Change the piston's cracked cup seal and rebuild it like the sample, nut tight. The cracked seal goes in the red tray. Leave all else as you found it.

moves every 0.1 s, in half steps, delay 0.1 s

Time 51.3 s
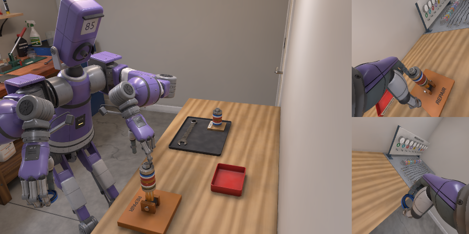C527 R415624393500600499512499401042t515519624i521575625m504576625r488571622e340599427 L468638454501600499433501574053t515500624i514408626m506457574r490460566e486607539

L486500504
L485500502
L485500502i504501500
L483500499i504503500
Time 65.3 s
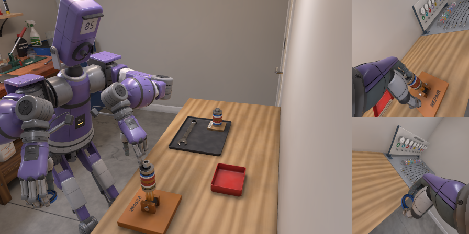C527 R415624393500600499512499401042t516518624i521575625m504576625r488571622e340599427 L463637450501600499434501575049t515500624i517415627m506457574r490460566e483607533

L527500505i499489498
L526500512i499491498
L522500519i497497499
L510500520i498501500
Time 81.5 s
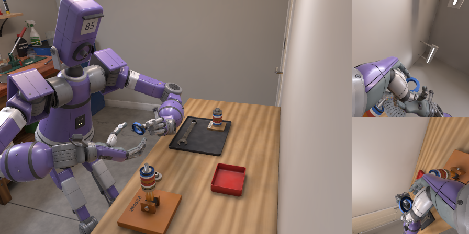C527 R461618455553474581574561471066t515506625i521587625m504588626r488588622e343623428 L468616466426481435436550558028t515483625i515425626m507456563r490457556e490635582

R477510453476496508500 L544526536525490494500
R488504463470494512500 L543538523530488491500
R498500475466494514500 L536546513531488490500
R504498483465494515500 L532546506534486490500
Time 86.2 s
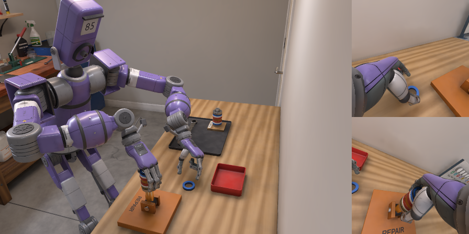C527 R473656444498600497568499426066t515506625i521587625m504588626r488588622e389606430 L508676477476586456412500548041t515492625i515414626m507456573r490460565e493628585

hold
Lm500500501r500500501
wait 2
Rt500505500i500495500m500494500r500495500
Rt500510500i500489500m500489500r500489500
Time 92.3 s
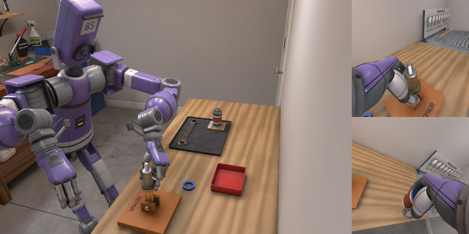C527 R426632399498600497568499426041t515518624i521573625m504575626r488568622e336600428 L473658444467589469433501574042t515492625i515414626m507456574r490460566e491618551

hold
L500500500
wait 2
Lt500496500i500504500
Lt500490500i500510500
Lt500490500i500511500
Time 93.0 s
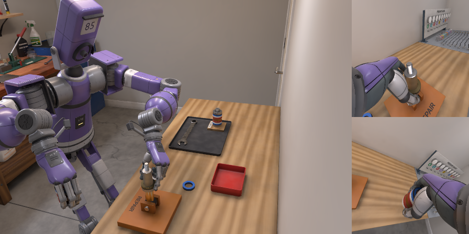C527 R426632399498600497568499426041t515518624i521573625m504575626r488568622e336600428 L473658444467589469433501574039t515490625i515416626m507456574r490460566e491618551

Lt500490500i500511500
Lt500502500i500502500
Lt500498499i501505499m500500499r500500499
Lt500493498i501509498m500500497r500500497
Lt500489498i501511498
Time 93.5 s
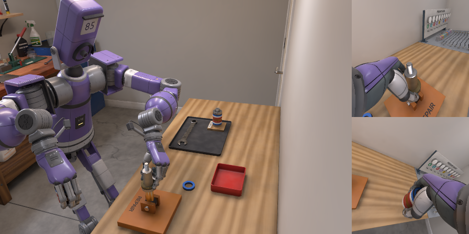C527 R426632399498600497568499426041t515518624i521573625m504575626r488568622e336600428 L473658444467589469433501574031t515485625i515423626m507456574r490460566e491618551

Lt501490499m500500497r500500497
Lt501488499i501512498m500500497r500500497
Lm500500497
Lm500500497r500499497
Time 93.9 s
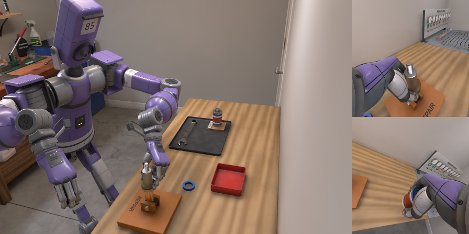C527 R426632399498600497568499426041t515518624i521573625m504575626r488568622e336600428 L473658444467589469433501574029t515484624i515424625m507456570r490460561e491618551

Lm500500497
L500486500m500500497r500499497
L500460500
R498498501 L500438500m500500497r500499498
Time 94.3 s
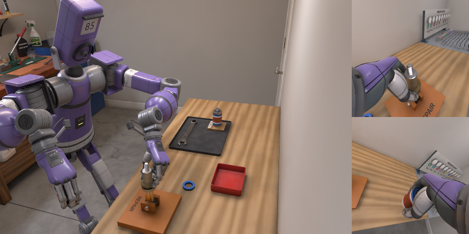C527 R426632399498600497568499426041t515518624i521573625m504575626r488568622e336600428 L473656444466589469433501574029t515484624i514424625m507456566r490459558e491617551

L500428500
L500424500e503456498
L503424501m500499499r500499499e502454496
L517430508502496499500e503458501
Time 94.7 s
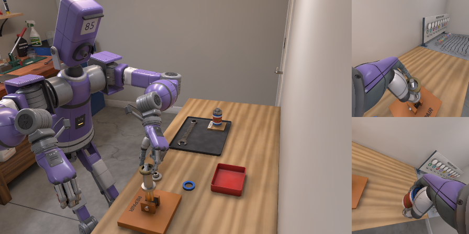C527 R426631399498600497568499426041t515518624i521573625m504575626r488568622e336600428 L473640444467589469433501574029t515484624i514424625m507456563r490458557e492610550

Rt502520496m500492498 L543450523505492497500e507468515
L569472535507486496500e510478527
L589490543508482495500e512486537
L596506548510482494500e512492542
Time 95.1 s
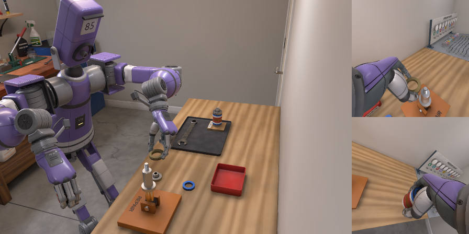C527 R426631399499600497568499426041t515518624i521573625m504575625r488568622e336600428 L485631450471591470427500569029t515484624i514424625m507455563r490457556e493603554

L594520547510482494500e510500539
L592536548510480494500e509508537
L587550544510482494500e508516531
L583560542508484495500e506522525
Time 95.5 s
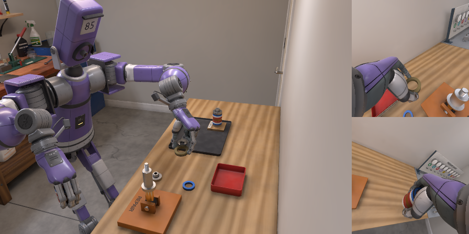C527 R426632399498600497568499426041t515518624i521573625m504575625r488568622e336599428 L505637460479594474419498558029t515484624i514424625m507455563r490457556e495602562

L579562540507484493500e504522521
L582562540507484493500e503520519
L579562540508484495500e501520513
L581562541508482495500e501522509
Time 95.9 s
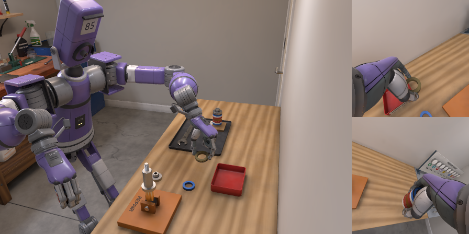C527 R426632399498600497568499426041t515518624i521573625m504575625r488568622e336600428 L523650469486596477412498548029t515484624i514424625m507455563r490457556e496607567

L581562539507482493500e499522506
L578562538507484493500e497522499
L578560538507484493500e497520495
L567554536507486496500
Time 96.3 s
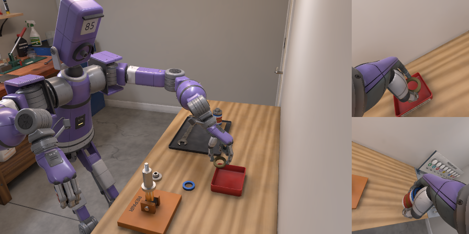C527 R426631399499600497568499426041t515518624i521573625m504575625r488568622e336600428 L540663478493598482407500537029t515484624i514424625m507455563r490457556e496612568

L552542526507490496500
L530520514502494496500
L510508505
hold
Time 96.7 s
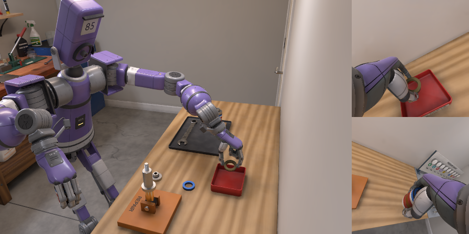C527 R426631399498600497568499426041t515518624i521573625m504575625r488568622e336600428 L550671483496599485405501531029t515484624i514424625m507455563r490457556e495615566

L500500500
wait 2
L491520494500498500500
L483540487
L485550488500498500500
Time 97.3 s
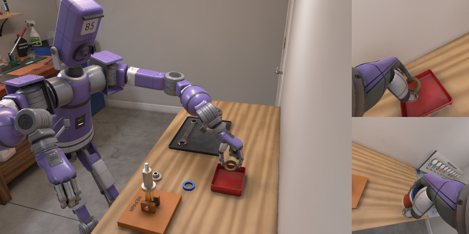C527 R426631399498600497568499426041t515518624i521573625m504575625r488568622e336600428 L550671483496599484405501530029t515484624i514424625m507455563r490457556e495616566

L493550493
L496548498
L498542501
L500528500
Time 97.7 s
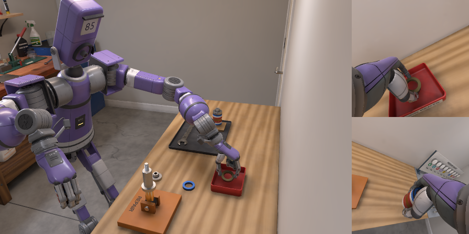C527 R426632399498600497568499426041t515518624i521573625m504575625r488568622e336600428 L547683481496599484404501529029t515484624i514424625m507455563r490457556e494621563

L500516500
L500508500
L500508500
hold
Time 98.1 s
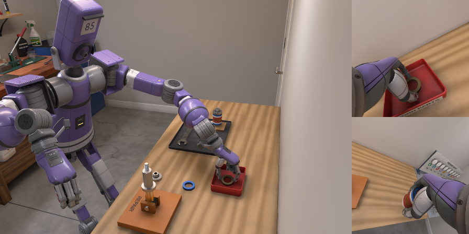C527 R426631399498600497568499426041t515518624i521573625m504575625r488568622e336600428 L547688481496599484404501529029t515484624i514424625m507455563r490457556e493624562

Rt500519496i500488497
hold
hold
hold
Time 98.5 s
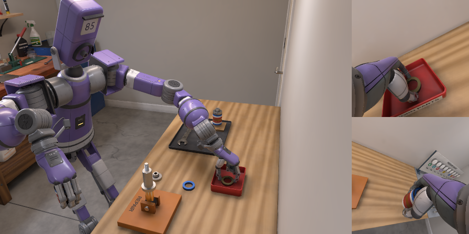C527 R426631399498600497568499426041t515518624i521573625m504575625r488568622e336600428 L547688481496599484404501529029t515484624i514424625m507455563r490457556e493624562

Lt500494499i501506499
Lt499500500i500501500
Lt500501500i500499500
Lt500501500i500498500
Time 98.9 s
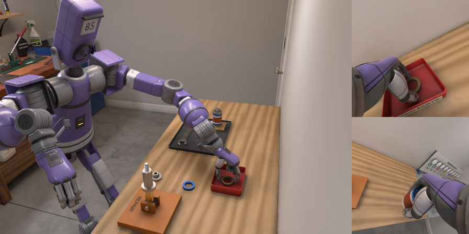C527 R426631399498600497568499426041t514518624i522573625m504575625r488568622e336600428 L547688481496599484404501529030t515485624i515424625m507455563r490457556e493624562

Lt500502500i500498500
Rt502520496 Lt500503500i500498500
Lt500504500i500495500m500501504r500501504
Lm500501506r500501505
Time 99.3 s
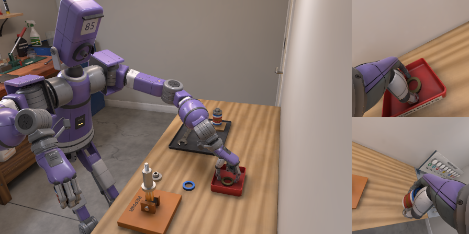C527 R426631399498600497568499426041t515518624i522573625m504575625r488568622e336600428 L547688481496599484404501529035t515488624i514421625m507455563r490457556e493624562

Lm500500506r500501505
Lm500500506r500501505
L500486500m500500505r500501504
L500462500r500501504e508474505
